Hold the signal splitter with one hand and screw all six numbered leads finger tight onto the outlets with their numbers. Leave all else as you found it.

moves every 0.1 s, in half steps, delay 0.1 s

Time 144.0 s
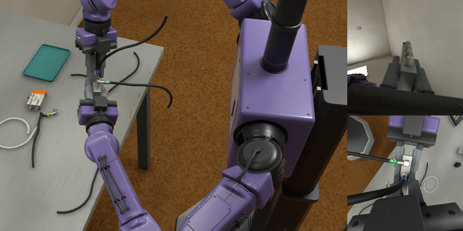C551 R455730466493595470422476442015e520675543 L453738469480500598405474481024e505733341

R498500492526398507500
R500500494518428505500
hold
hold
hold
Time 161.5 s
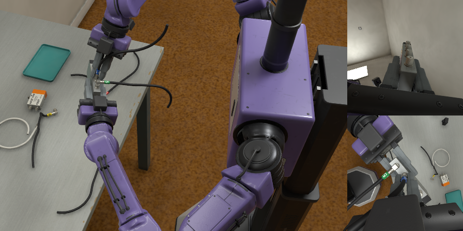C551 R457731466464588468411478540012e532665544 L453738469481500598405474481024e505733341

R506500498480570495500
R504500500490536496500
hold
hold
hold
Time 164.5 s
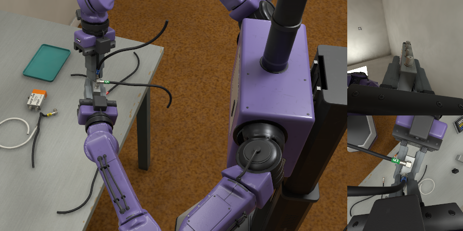C551 R455730466491595470421475444012e517679542 L453738469481500598405474481024e505733341

R508500500472606493500
R508500500472606491500e556450504
R508500500472606491500e557444487
R508500500472606491500e561436467
R508500498472606493500e565430441
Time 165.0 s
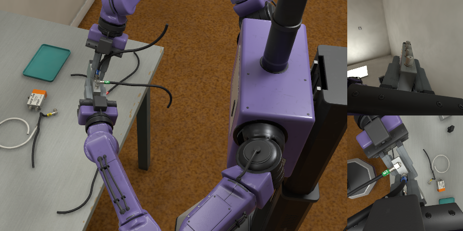C551 R457731466469589466406476525012e529668546 L453738469481500598405474481024e505733341

R508500496474600493500
R506500496482570495500
R504498498490536496500
hold
hold
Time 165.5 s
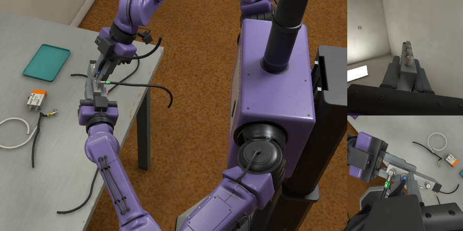C551 R458731465455586475433487573012e541656533 L454738468481499598405474481024e505733341

R500500502
hold
R502498498500498500510
R500498500506474502504
R498500502516440503500
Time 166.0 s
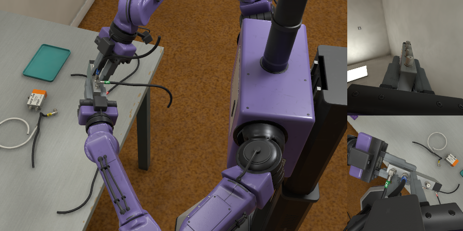C551 R458731466455586474433487573019e541656533 L453738469480500598405474481024e505733341

R494500506524410505500
R492500506528396507500
R492498504528394507500
R494498500528394507500
R494498498528394507500e438560507
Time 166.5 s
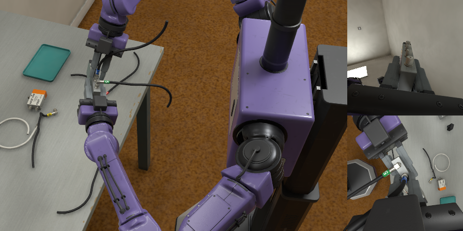C551 R456731466473590466404475511016e530668545 L453738469480500598405474481024e505733341

R494498498528392507500
R494498498526392507500
R494498496526392507500
R496498494528394507500
R498498492528396507500
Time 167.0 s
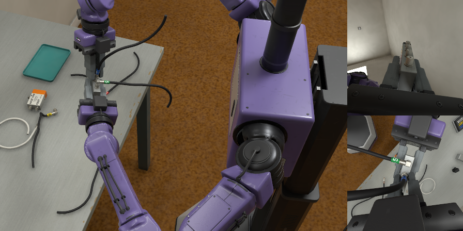C551 R455730466495596472430477433016e517679543 L453738469480500598405474481024e505733341

R500500492522420505500
R500500496512454503500e481514477
hold
hold
hold
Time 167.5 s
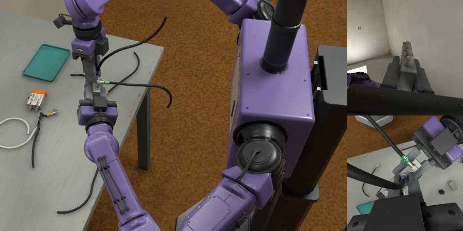C551 R455730465502599484467485407016e511682535 L453738469481500598405474481024e505733341

hold
hold
R502500502490536496484
R504500506482572495500
R504500508474600493500
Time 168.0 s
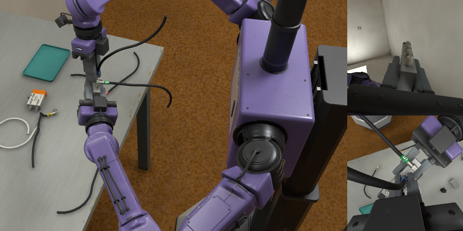C551 R455730465501598481457483412012e512682536 L453738468481500598405474481024e505733341

R506498508472606493500
R508500504472608493500e548472544
R508500502472606493500e550466536
R508500500472606493500e553460522
R508500502472606493500e556450506
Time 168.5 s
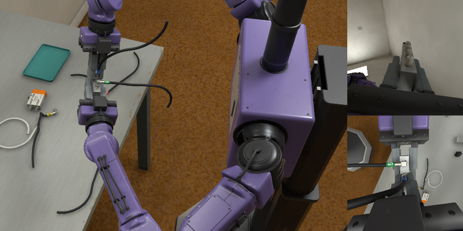C551 R456730466483592466407473475010e521676546 L453738469481500598405474481024e505733341

R508500500472606491500
R508500500472606491500
R508500496472606491500
R508500496474600493500
R506500498482570495500
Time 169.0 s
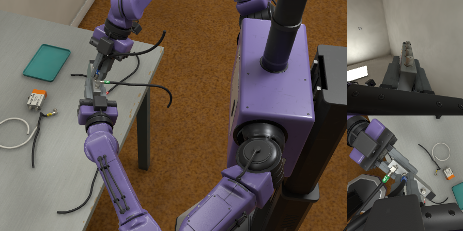C551 R457731466460587470419482555010e535663542 L453738469481500598405474481024e505733341

R504500500490536498500
hold
hold
R500500502
hold
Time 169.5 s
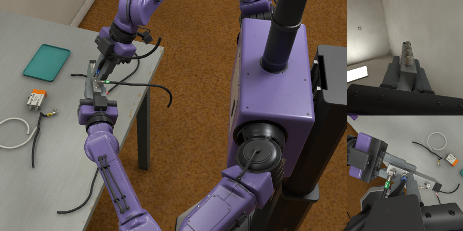C551 R458731466455585474434487574010e541656534 L454738469481500598405474481024e505733341

R502498498500500498510
R500498500506478500505
R498498502516442503500
R494500504524412505500
R492500506526396507500
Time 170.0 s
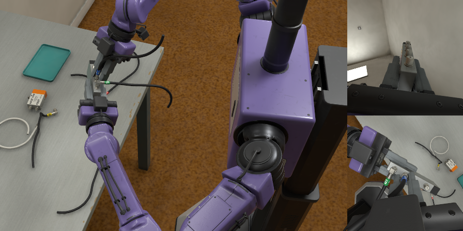C551 R458731466460587471421483558015e538659537 L454738468480500598405474481024e505733341

R492498504526394507500e430576551
R494498500526394507500e435570529
R494498498528394507500
R494498498528392507500
R494498496528392507500
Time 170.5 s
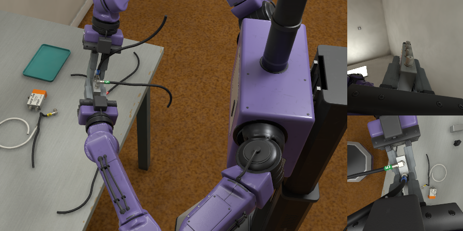C551 R456730466482592466406474479015e524674547 L453738469480500598405474481024e505733341

R494498496528392507500
R496498494528394507500e452532454
R498498492526394507500
R500500494520416505500
R500500496512452503500
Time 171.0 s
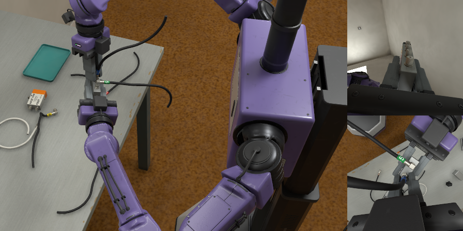C551 R455730465501598480454482413015e513681538 L453738469480500598405474481024e505733341

R500500500506482502500
hold
hold
hold
R502500500498506500485
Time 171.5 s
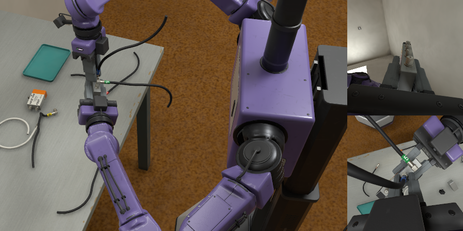C551 R455730465502599484466485407015e511682535 L453738469481500598405474481024e505733341

R502500502490536496500
R504500504482570495500
R506500506474596493500e534482551
R506500506472604493500
R508500506472606493500
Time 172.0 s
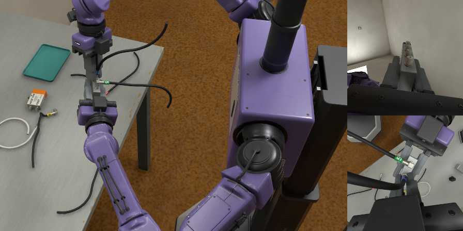C551 R455730466496596473431477431010e515680540 L453738469481500598405474481024e505733341

R508500504472606493500
R508500500474606493500
R508500500472606491500e554452506
R508500500472606491500e556446490
R508502498472606491500e559438471
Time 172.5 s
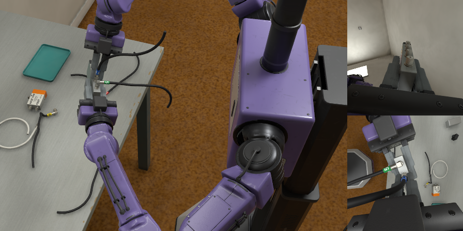C551 R456731466474590465404475508010e526672547 L453738469481500598405474481024e505733341

R508500498472606493500e564428445
R508500496474600493500e563430427
R506500496482570495500
R504500498490536496500
hold
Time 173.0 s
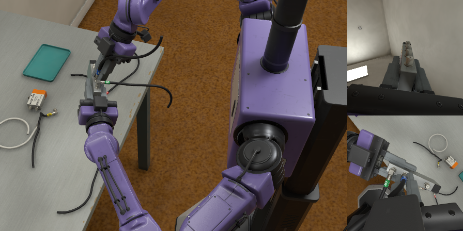C551 R458731465455586474432486572010e539658536 L454738468481499598405474481024e505733341

hold
hold
hold
hold
R500498500510464502510
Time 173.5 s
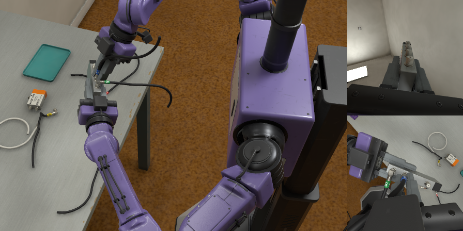C551 R458731466455586474433487573010e540657535 L454738469481500598405474481024e505733341

R496500502520428503505
R494500504526400505500
R492500506526394507500
R492498504526392507500
R494498500526394507500
